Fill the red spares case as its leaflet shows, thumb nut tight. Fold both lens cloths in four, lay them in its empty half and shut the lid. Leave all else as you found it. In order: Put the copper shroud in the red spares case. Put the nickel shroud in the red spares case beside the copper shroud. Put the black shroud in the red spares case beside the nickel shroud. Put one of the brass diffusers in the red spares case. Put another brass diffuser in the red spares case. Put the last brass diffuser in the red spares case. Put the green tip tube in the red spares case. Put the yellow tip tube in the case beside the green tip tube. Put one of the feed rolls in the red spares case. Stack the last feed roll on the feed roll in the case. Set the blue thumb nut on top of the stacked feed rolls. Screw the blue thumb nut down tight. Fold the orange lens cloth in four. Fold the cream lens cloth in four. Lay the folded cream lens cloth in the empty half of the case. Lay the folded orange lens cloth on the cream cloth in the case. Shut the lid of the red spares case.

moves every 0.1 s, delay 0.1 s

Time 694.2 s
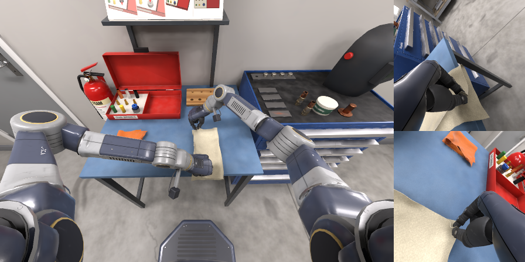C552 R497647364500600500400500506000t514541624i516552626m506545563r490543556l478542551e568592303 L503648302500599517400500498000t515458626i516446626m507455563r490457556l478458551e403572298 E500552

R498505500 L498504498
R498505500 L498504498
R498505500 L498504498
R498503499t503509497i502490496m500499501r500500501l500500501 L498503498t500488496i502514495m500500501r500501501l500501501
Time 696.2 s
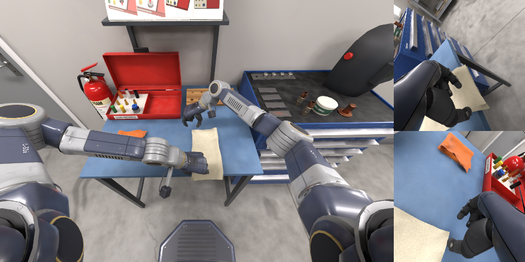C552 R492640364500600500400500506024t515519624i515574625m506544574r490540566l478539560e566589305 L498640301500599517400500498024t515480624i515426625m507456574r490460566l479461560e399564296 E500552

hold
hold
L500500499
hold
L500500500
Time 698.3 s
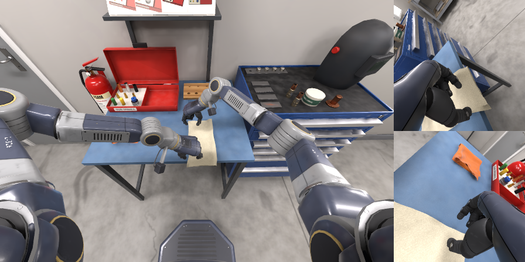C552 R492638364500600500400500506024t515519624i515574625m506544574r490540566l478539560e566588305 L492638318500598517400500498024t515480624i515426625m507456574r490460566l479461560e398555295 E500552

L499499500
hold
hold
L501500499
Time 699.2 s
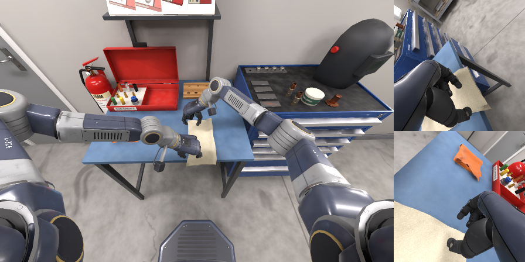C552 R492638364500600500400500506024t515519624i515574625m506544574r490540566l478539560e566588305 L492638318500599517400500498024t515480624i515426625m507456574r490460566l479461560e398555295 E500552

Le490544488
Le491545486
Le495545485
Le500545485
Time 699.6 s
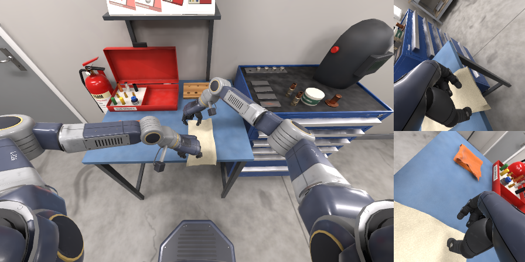C552 R492638364500600500400500506024t515519624i515574625m506544574r490540566l478539560e566588305 L492638318500599517400500498024t515481624i515426625m507456574r490460566l479461560e394571290 E500552

Le504545484
Le507544483
Le511542483
Le515541483
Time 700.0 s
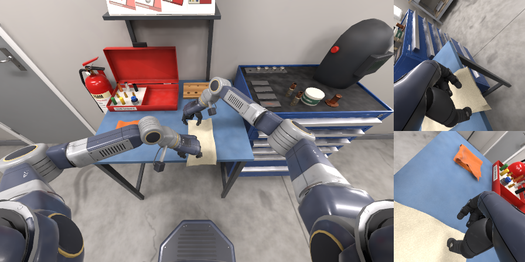C552 R492638364500600500400500506024t515519624i515574625m506544574r490540566l478539560e566588305 L492638318500599517400500498024t515481624i515426625m507456574r490460566l479461560e396595280 E500552

Le518539483
Le521537483
Le524534483
L500499499e527531484
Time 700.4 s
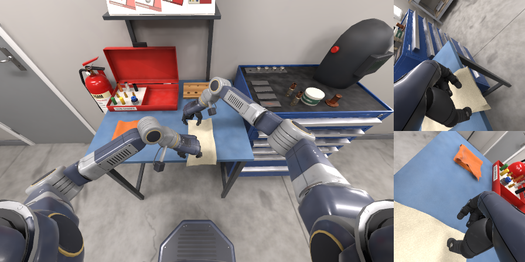C552 R492638364500600500400500506024t515519624i515574625m506544574r490540566l478539560e566588306 L492638318500599517400500498024t515481624i515426625m507456574r490460566l479461560e402608274 E500552

L500499500e528528484
Le529525485
Le529522487
Le529519488
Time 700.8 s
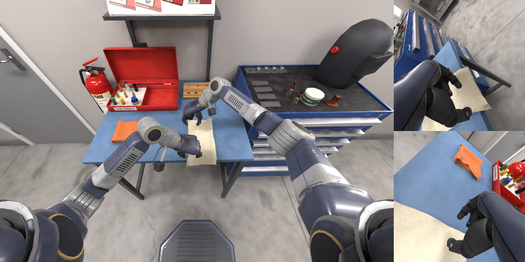C552 R492638364500600500400500506024t515519624i515574625m506544574r490540566l478539560e566588306 L492638318500599517400500498024t515481624i515426625m507456574r490460566l479461560e414621267 E500552

Le528516489
Le526513490
Le525510491
Le523508492
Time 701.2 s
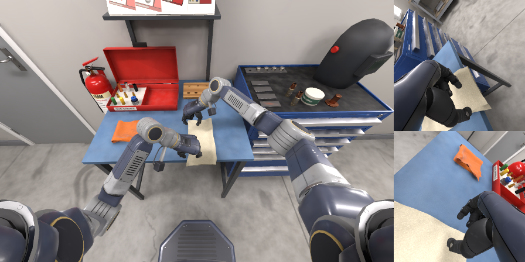C552 R492638364500600500400500506024t515519624i515574625m506544574r490540566l478539560e566588306 L492638318500599517400500498024t515481624i515426625m507456574r490460566l479461560e426628261 E500552

L500500498e520506494
Re494508498 Le512504497
Re489515496 L500500499
Re487517494
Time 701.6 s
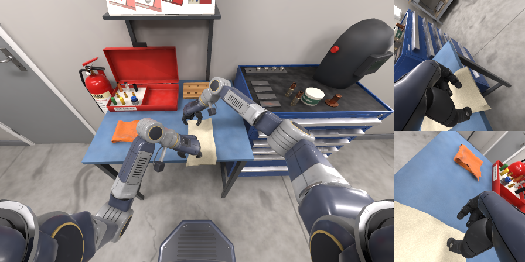C552 R492638364500600500400500506024t515519624i515574625m506544574r490540566l478539560e565589305 L492638318500599517400500499024t515481624i515426625m507456574r490460566l479461560e434631258 E500552

Re486516494
Re484515494
R500499499e483514494
Re483513494
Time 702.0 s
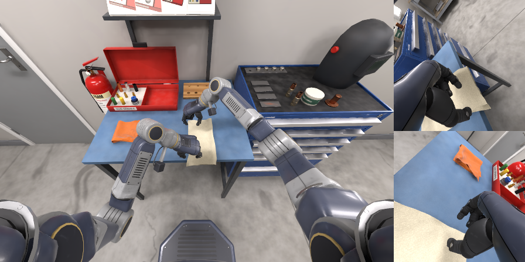C552 R492638364500600500400500506024t515519624i515574625m506544574r490540566l478539560e560597302 L492638318500598517400500498024t515481624i515426625m507456574r490460566l479461560e435631258 E500552

Re483511495
Re482509495
Re481508495
Re481507495
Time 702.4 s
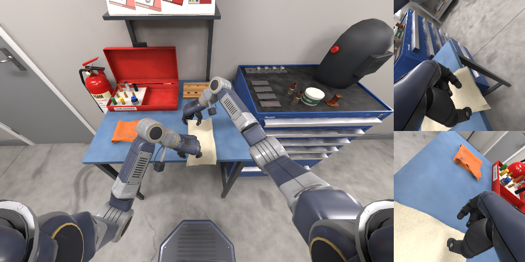C552 R492638364500600500400500506024t515519624i515574625m506544574r490540566l478539560e553602299 L492638318500598517400500498024t515481624i515426625m507456574r490460566l479461560e435631258 E500552

Re480505495
Re480504495
Re480503496
Re481502496
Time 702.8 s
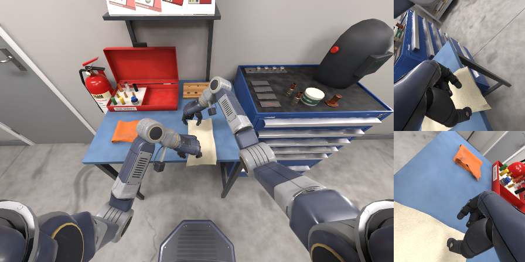C552 R492638364500600500400500506024t515519624i515574625m506544574r490540566l478539560e542606296 L492638318500598517400500498024t515481624i515426625m507456574r490460566l479461560e435631258 E500552

R505498496501503501500t500492500i500508500e488507491 L499499499500497499500t500508500i500492500
R514496490502508503500t500486500i500514500e500519482 L496498498501491496500t500514500i500486500
R521495485503512504500 L494498496502487494500
R523495484504513505500 L494498495502486494500
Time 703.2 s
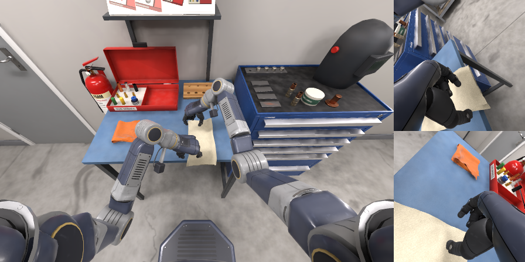C552 R495637362498600501401497511035t515513625i515582626m506544574r490540566l478539560e540610292 L491638318501598518400503492035t515487625i515418626m507456574r490460566l479461560e436632255 E500552

R522495485504513505500 L494498496501486494500
R522495485503513505500 L494499497501486494500
R522495485502513505500 L494499498501486494500
R521495485503513505500 L494499497502487494500
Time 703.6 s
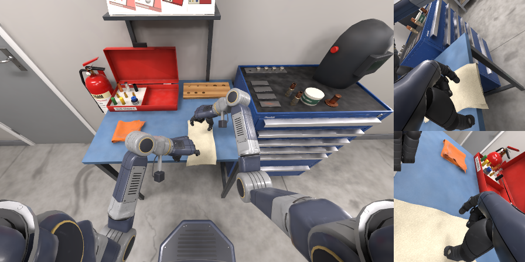C552 R505635355490599509406488533045t515506624i515588625m506544574r490540566l478539560e545623277 L488637317507598521406514469045t515494624i515412625m507456574r490460566l479461560e441634240 E500552

R522495485503513505500 L494499496502487494500
R522495484503513505500 L494499496501486494500
R521495484503513505500 L494498496501486494500
R521495485503513504500 L494498497502486494500
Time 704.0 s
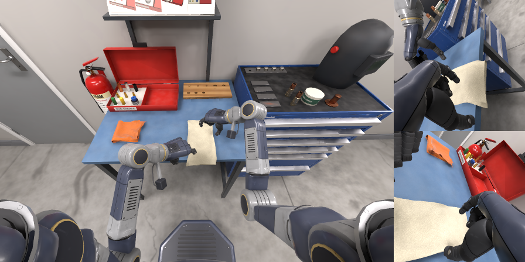C552 R513633350485598515415480548045t515506624i515588625m506544574r490540566l478539560e547628268 L486637316511596524414522453045t515494624i515412625m507456574r490460566l479461560e446634231 E500552

R514500481503513505500 L498502498502486494500
R503509472503513505500 L507506498501487494500
R494514465503513505500 L513508498501487494500
R491515464503513505500 L514509498502486494500
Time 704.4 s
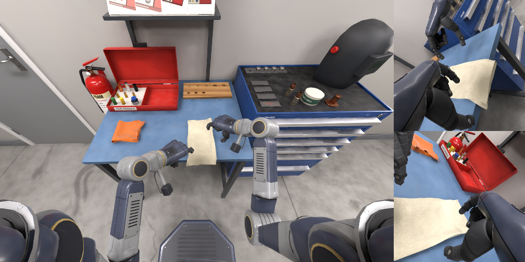C552 R519634340482595524430470565045t515506624i515588625m506544574r490540566l478539560e549634244 L487638316515594529430531435045t515494624i515412625m507456574r490460566l479461560e454631216 E500552

R492515464503513505500 L514510498502486494500
R492515464503513505500 L515510498502486494500
R492516464504513504500 L515509499502486494500
R492516465504513504500 L514509499502486493500e513487480
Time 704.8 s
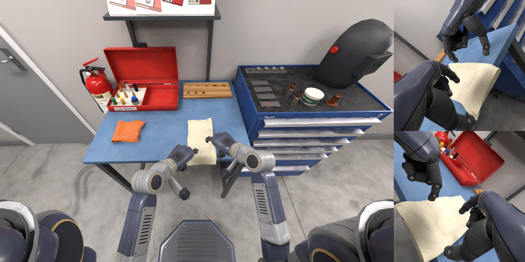C552 R515640327480593531444463574045t515506624i515588625m506544574r490540566l478539560e554633224 L492642316517593534446537424045t515494624i515412625m507456574r490460566l479461560e459627207 E500552

R493513472506510506500 L511509498504490493500e501490481
R497510484509504507500 L505509496509496494500e484493483
R500510493512501507500 L499510496512499494500
R502511497513500507500 L497510497513500494500
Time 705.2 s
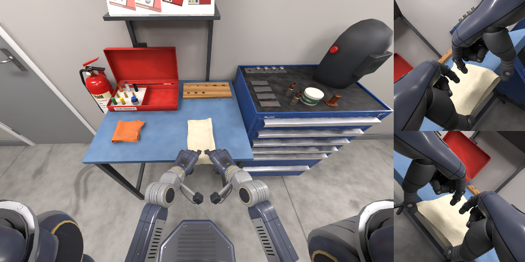C552 R513646316476586544459450576045t515506624i515588625m506544574r490540566l478539560e563623201 L497646316522587545462550422045t515494624i515412625m507456574r490460566l479461560e455622198 E500552

R503511498512500506500 L497510497513500494500
R504511498512501506500 L497510498513500494500
R503511498513501506500 L497511498513500494500
R503510498513500506500 L498510498513500494500
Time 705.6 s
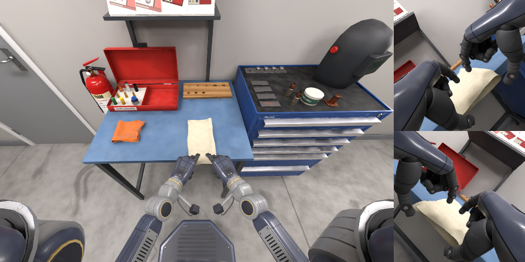C552 R514650315469576557464435567045t515506624i515588625m506544574r490540566l478539560e578619202 L496650315528576559467565432045t515494624i515412625m507456574r490460566l479461560e439622198 E500552

R502510498513500507500 L498510497513499494500
R502510497513500507500 L498510497513499494500
R501508499511500506500 L498508499511500495500
R500504503508500504500 L499505503508501496500
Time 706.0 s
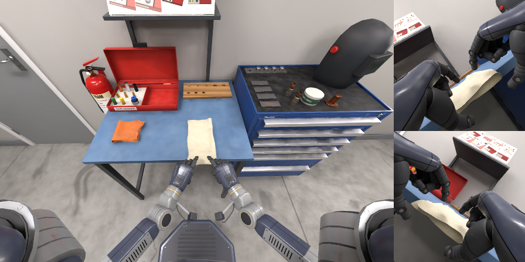C552 R515655315462558572472419552045t515506624i515588625m506544574r490540566l478539560e593617215 L495655314535558573475581447045t515494624i515412625m507456574r490460566l479461560e422624208 E500552

R500502506506500503500 L499503506506500497500
R500502507504500502500 L499502506504500498500
R500501505503500502500 L500501505503500499500
R500500502
